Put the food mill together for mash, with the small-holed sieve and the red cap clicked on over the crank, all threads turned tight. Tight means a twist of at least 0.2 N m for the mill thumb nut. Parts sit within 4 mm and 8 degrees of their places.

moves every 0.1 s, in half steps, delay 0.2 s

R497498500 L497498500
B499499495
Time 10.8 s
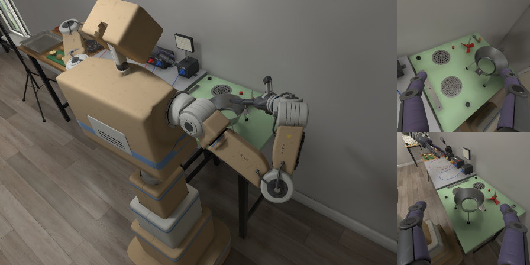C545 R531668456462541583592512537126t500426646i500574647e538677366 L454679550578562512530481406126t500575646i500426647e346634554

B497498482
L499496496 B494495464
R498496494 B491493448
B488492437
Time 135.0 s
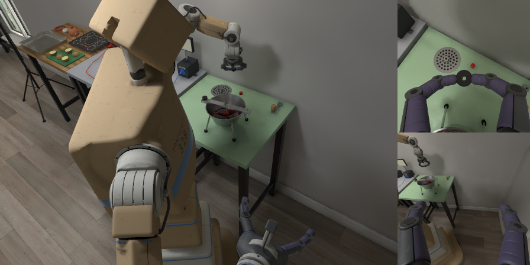C545 R527646323542541581585512449126t500426646i500574647e460655262 L525711569506583556599500489020t500519629i500483630e476624536

E544494
E573490
E590487
E584488
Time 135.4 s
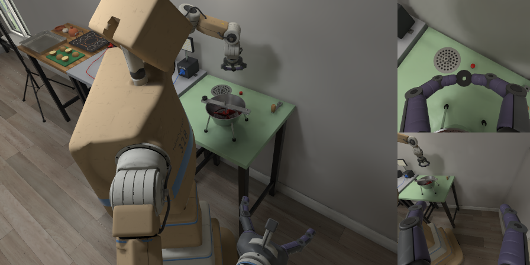C545 R527646323542541581585512449126t500426646i500574647e460655262 L525712569506583556599500489020t500519629i500483630e476624536

E557492
hold
hold
hold
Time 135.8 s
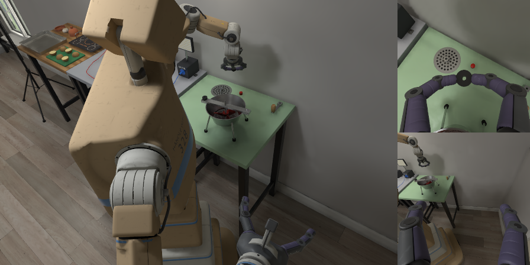C545 R527646323542541581585512449126t500426646i500574647e460655262 L525712569506583556599500489020t500519629i500483630e476624536

hold
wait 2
L499498492500504500500
L500502483500508500500
L501504470500514500500
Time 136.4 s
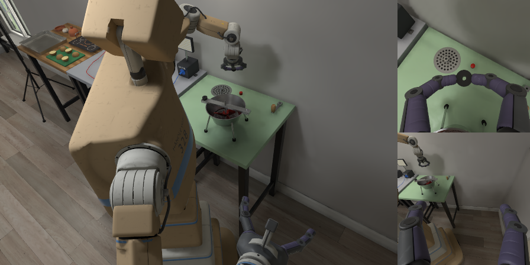C545 R527646323542541581585512449126t500426646i500574647e460655262 L525712569506583556599500489020t500519629i500483630e476624536

L502504456500522500500
L507502441500530500500
L507502431500534500500
L509500424500538500500
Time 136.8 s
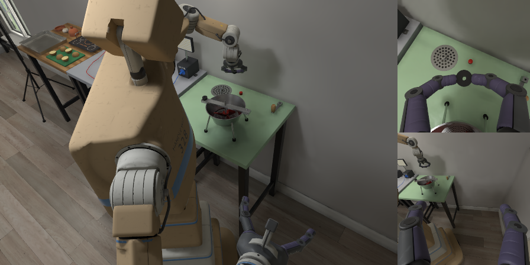C545 R527646323542541581585512449126t500426646i500574647e460655262 L526713564512583555598500479020t500519629i500483630e474624537

L510500421499538498500
L510498421497538499500
L508498422498538501500
L509498424500538500500
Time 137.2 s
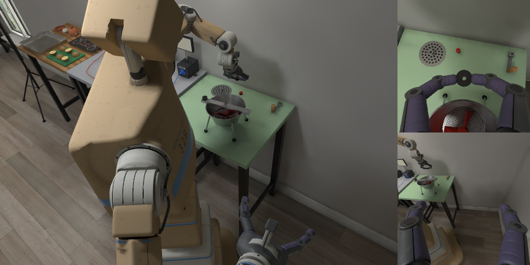C545 R527646323542541581585512449126t500426646i500574647e460655262 L528713548526582550589500454020t500519629i500483630e472625537

L510498423500538500500
L510498421500538500500
L510496423500538500500
L510498421498538501500t500484491i500528479e514500497
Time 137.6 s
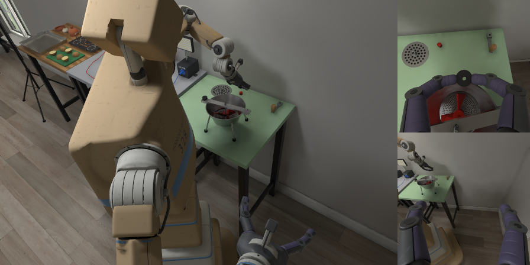C545 R527646323542541581585512449126t500426646i500574647e460655262 L531713532538583541573500432020t500519629i500483630e472626537

L510498423497538499500e511498496
L508504432499534498500
L506510439500532500500
L503514454498524501500
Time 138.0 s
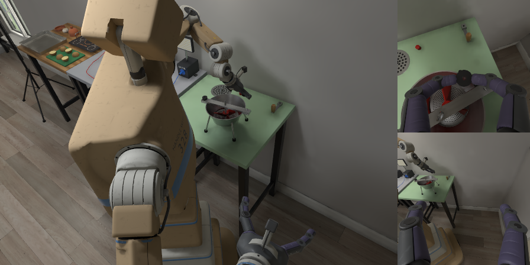C545 R527646323542541581585512449126t500426646i500574647e460655262 L534713518546583531555501417020t500519629i500483630e475626536

L502516467498516501500
L502514482499508498500
L500512494
L497506499
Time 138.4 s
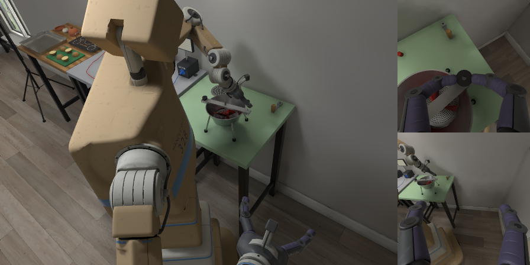C545 R527646323542541581585512449126t500426646i500574647e460655262 L535716506552583521538500407020t500519629i500483630e477628535

hold
hold
hold
L498500501500502500500
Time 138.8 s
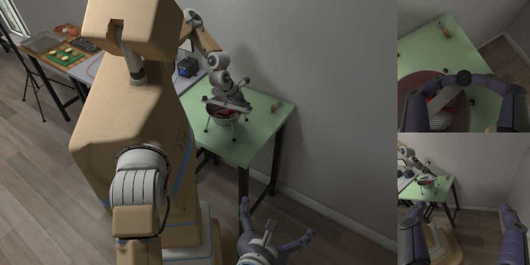C545 R527646323542541581585512449126t500426646i500574647e460655262 L536719504553583520535500407020t500519629i500483630e477629535

L498502501
L498504501
L498508501
L498510501
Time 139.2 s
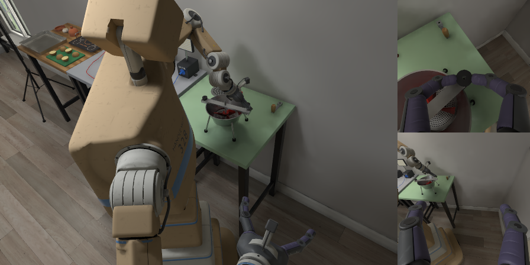C545 R527646323542541581585512449126t500426646i500574647e460655262 L536719504553583520535500406020t500519629i500483630e477629535

L496512501
L496510500
L496510500
L498510501
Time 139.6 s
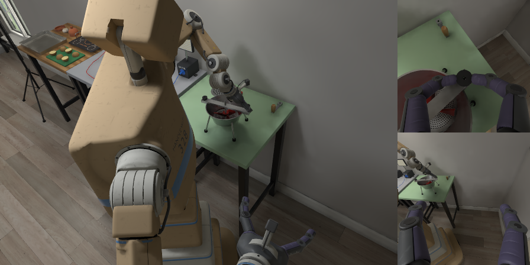C545 R527646323542541581585512449126t500426646i500574647e460655262 L535722505553583520535500406020t500519629i500483630e477630535

L498510501
L497508499
L497504499
hold
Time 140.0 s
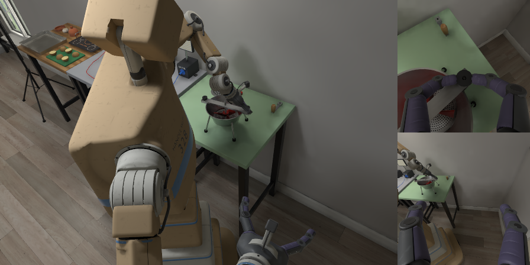C545 R527646323542541581585512449126t500426646i500574647e460655262 L535724505553583520535500406020t500519630i500483630e477631535

hold
Lt500487493i500522485
Lt500495498i500509496
Lt500501500i500499500
Lt500503500i500497500
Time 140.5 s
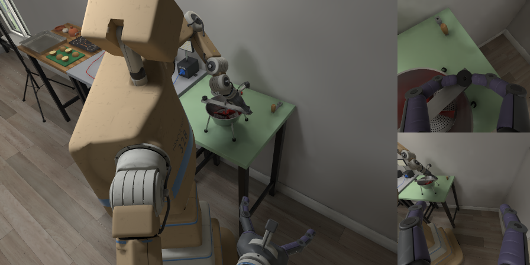C545 R527646323542541581585512449126t500426646i500574647e460655262 L535725505553583520535501406020t500519630i500483630e478632535

Lt500506500i500495500
Lt500506500i500493500
Lt500503500
Li500497500
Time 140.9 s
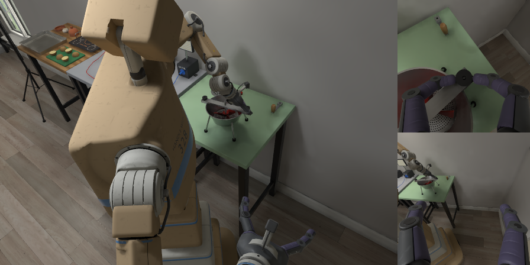C545 R527646323542541581585512449126t500426646i500574647e460655262 L535725504553583520535500406028t500524630i500479630e478632535

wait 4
L498496501
L498490501499500503500
L499482498498500505500
L499478498495500515500
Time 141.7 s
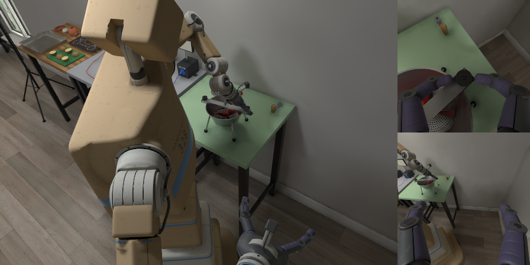C545 R527646323542541581585512449126t500426646i500574647e460655262 L535725504553583520535500406034t500525630i500475631e478632535

L498480501490500523500
L500486504489498532500
L500494504489498537500
L499498503488500539500
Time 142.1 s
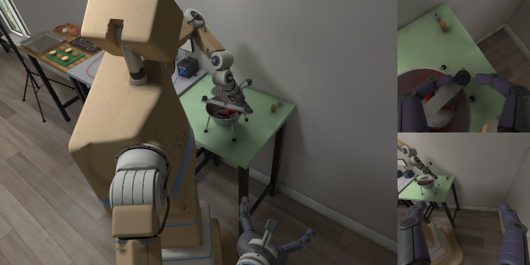C545 R527646323542541581585512449126t500426646i500574647e460655262 L535722504545588516534500406034t500525630i500475631e480629534

L499498503485500538500
L498496501486500536500
L500496500487500533500
L498496501491500527500
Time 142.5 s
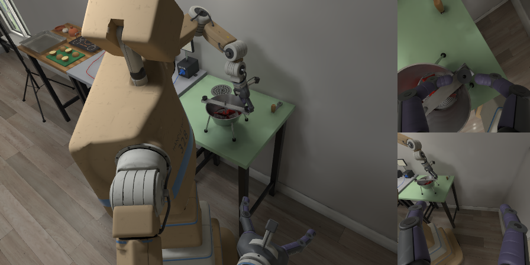C545 R527646323542541581585512449126t500426646i500574647e460655262 L535721504520598507535500406034t500525630i500475631e487626531

L500496500495496519500
L497496499497482510500
L497498499499462503500e509496494
L496498500500434500500
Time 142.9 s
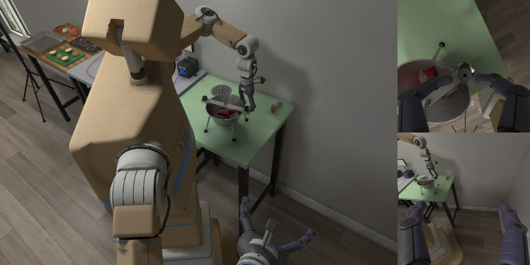C545 R527646323542541581585512449126t500426646i500574647e460655262 L535721504501600501536500407034t500525630i500475631e494625528

L497498499500410500500
L496498500500398500500
L497498499500394500500
L497498499500392500500
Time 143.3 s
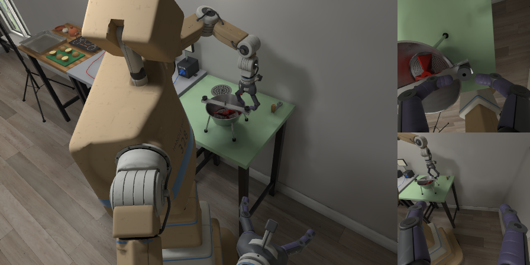C545 R527646323542541581585512449126t500426646i500574647e460655262 L534721504500600500571500430034t500525630i500475631e494625527

L497498499500394500500
L497498499500396500500
L497498499500394500500e505506496
L498498501500394500500
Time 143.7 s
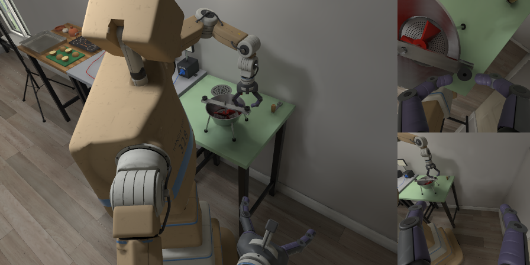C545 R527646323542541581585512449126t500426646i500574647e460655262 L534721504500600500600500498034t500525630i500475631e493627528

L499498498500394500500
L497498499501394502500
L499496498500396500500
L500498500500396500500
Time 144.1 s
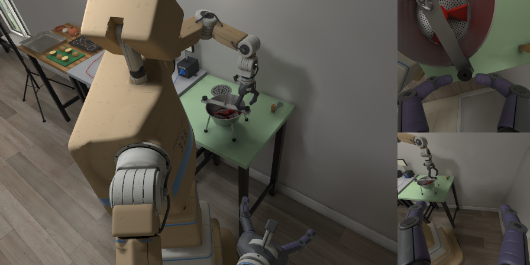C545 R527646323542541581585512449126t500426646i500574647e459655263 L534721504500600499574500567034t500525630i500475631e493629528

L500498500500394500500e504502499
L500498500500394500500
L500496500500394500500
L498496501500394500500
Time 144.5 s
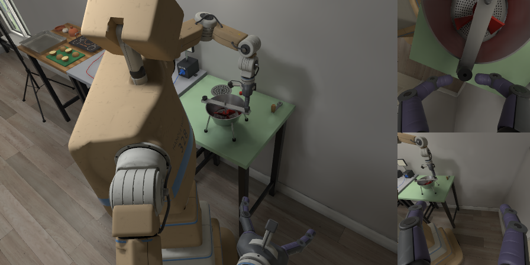C545 R527646323542541581585512449126t500426646i500574647e459655262 L535721503500600500509500600034t500525630i500475631e493630527

L498498501501398502500e507502495
L498498501500418500500e507492497
L500498500500436500500
L498504501500466500500
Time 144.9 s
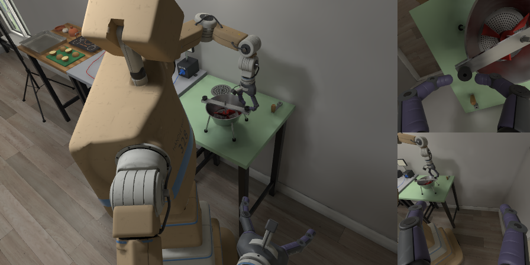C545 R527646323542541581585512449126t500426646i500574647e460655262 L535721504500600500439500580034t500525630i500475631e493631527

L497510499500488500500
L496514501
L498510501
hold
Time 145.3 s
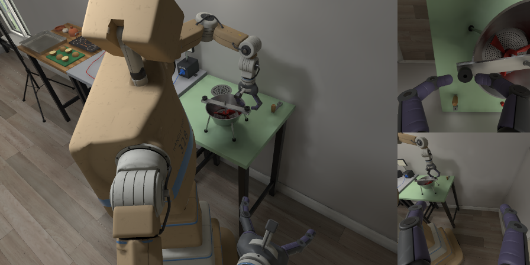C545 R527646323542541581585512449126t500426646i500574647e460655262 L535722504500600500419500558034t500525630i500475631e493631527

L497500499
hold
hold
Lt500494500i500505500
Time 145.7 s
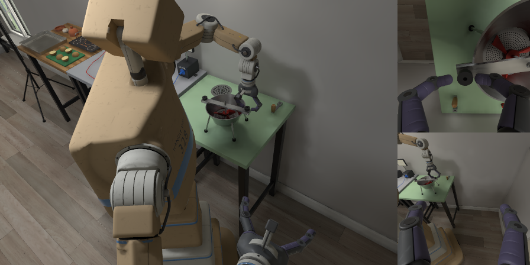C545 R527646323542541581585512449126t500426646i500574647e460655262 L535724504500600500419500558034t500525630i500475631e493632527

L498496501500502500500
Li500505500
L498498501500502500500t500502500i500505500
L499498498500504500500i500505500
L499498498500508500500i500505500
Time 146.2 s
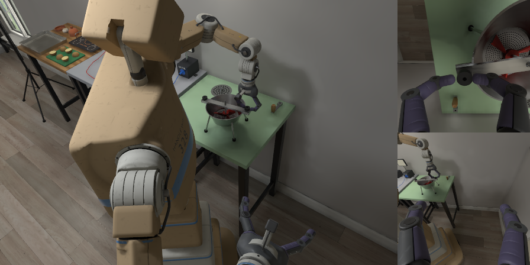C545 R527646323542541581585512449126t500426646i500574647e460655262 L535724504499600500419500559025t500521630i500479630e493632527

L497498499500522500500t500497499i500504498
L496498501499542498500t500489495i500514492
L496498501499572498500t500482490i500523484
L496496500500598500500t500482489i500525482
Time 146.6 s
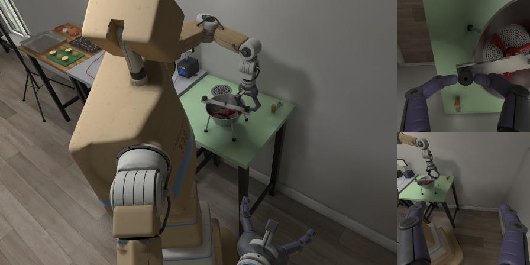C545 R527646323542541581585512449126t500426646i500574647e460655262 L535724503499600500424500565024t500523630i500483631e494632527

L497496499500612500500t500481490i500527482
L497496499500614500500e506486498
L497496499499614498500
L497498499500614500500i500528481
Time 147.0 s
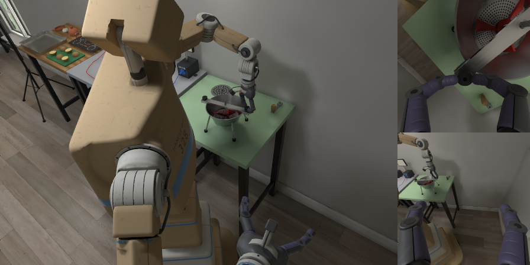C545 R527646323542541581585512449126t500426646i500574647e460655262 L535724503499600500477500597020t500520629i500484630e494631527

L498498501500612500500
L498498501500614500500
L498498501500612500500
L498498501500616500500e504486499
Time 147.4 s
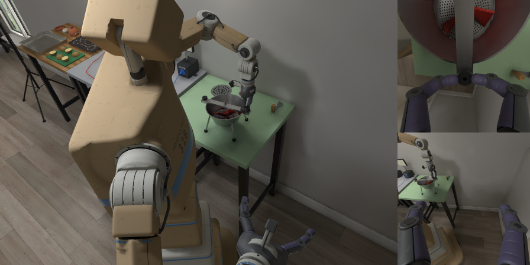C545 R527646323542541581585512449126t500426646i500574647e460655262 L534724504500600500546500589020t500520630i500484630e494629527

L498498501499614498500
L498498501499614498500
L498498501500614500500
L498498501500614500500
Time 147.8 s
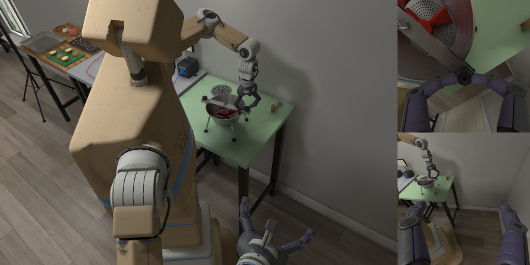C545 R527646323542541581585512449126t500426646i500574647e460656262 L534724504500600500598500518020t500520630i500484631e495627527

L498498501500616500500e509486494
L498498501500614500500
L498498501500614500500
L498498501499614498500
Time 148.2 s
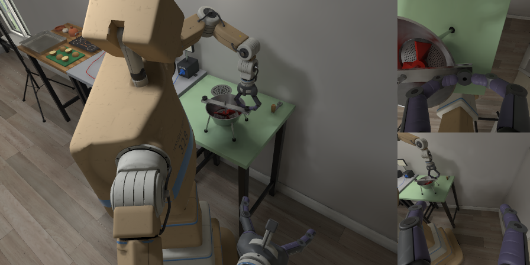C545 R527646323542541581585512449126t500426646i500574647e460655262 L534724504500600500581500441020t500520630i500484631e495625526

L500498500499616498500
L500498500500612500500e510488492
L498498501500590500500
L498498501500566500500
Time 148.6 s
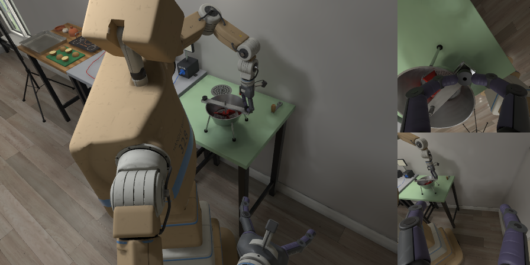C545 R527646323542541581585512449126t500426646i500574647e460655262 L535724504500600500512500401020t500520630i500484631e496623526

L498498501500536500500
hold
hold
hold
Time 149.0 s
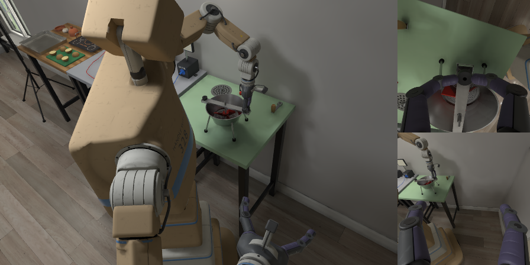C545 R527646323542541581585512449126t500426646i500574647e460655262 L535724504500600500463500407020t500520630i500484631e497621525

hold
hold
L496500501
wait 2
Lt500490495i500516491
Lt500501500i500501500
L496500501500498500500t500502500i500498500
L496500501500494500500t500504500i500496500
L496498501500478500500t500507501i500492500
L496498501500460500500i500492500
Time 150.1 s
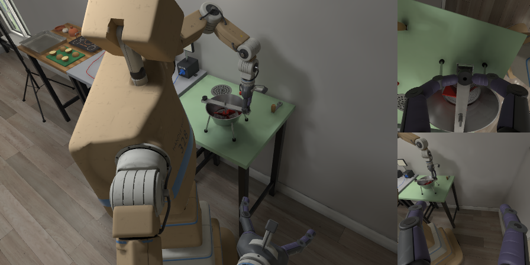C545 R527646323542541581585512449126t500426646i500574647e460655262 L535724504500600500463500407023t500522630i500483631e497621525

L498498501500430500500t500502500i500495500
L497498499500404500500t500498499
L497496499500394500500e498504501
L496498500500390500500
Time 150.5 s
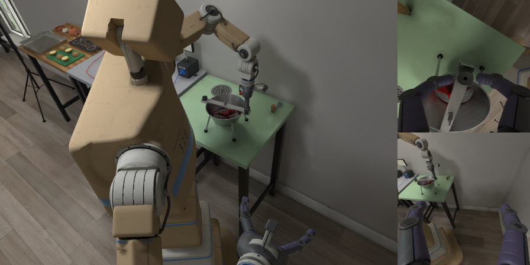C545 R527646323542541581585512449126t500426646i500574647e460655262 L535725505499600500491500400036t500528631i500475631e497622525

L497498499500390500500
L496498500500388500500
L496498500500390500500
L497498499500392500500
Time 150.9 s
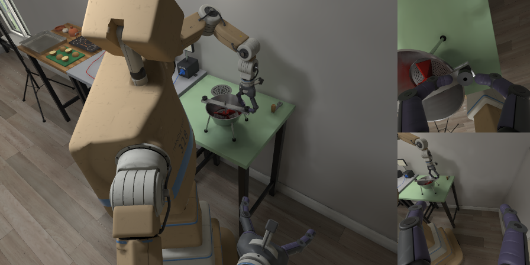C545 R527646323542541581585512449126t500426646i500574647e460655262 L534724504500600500563500422034t500525630i500475631e496624526

L497498499500390500500
L497498499500390500500e502504499
L497496499501388502500
L499496496501390502500
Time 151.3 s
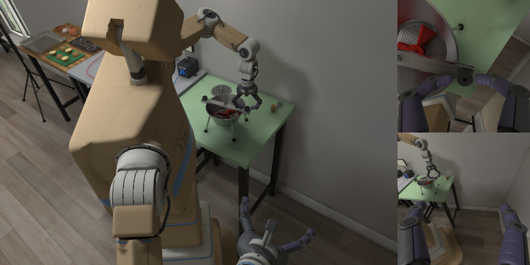C545 R527646323542541581585512449126t500426646i500574647e460655262 L534725504500600499599500490034t500525630i500475631e494627527

L499498496500388500500
L499498498502388499500
L498498501500390500500
L500498500500390500500
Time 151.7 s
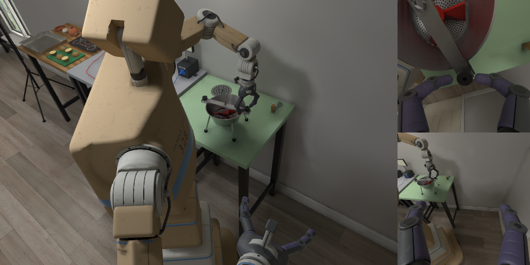C545 R527646323542541581585512449126t500426646i500574647e460655262 L534724504500600499583501556034t500525630i500475631e494628527

L500498500500390500500
L500498500500390500500e505504496
L498498501500390500500
L500496500500390500500
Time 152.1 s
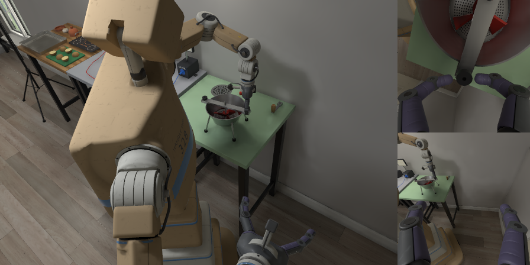C545 R527646323542541581585512449126t500426646i500574647e460655262 L535724504500600500508500600034t500525630i500475631e493630527

L498498501500390500500
L498498501500392500500
L498498501500410500500
L498498501500436500500
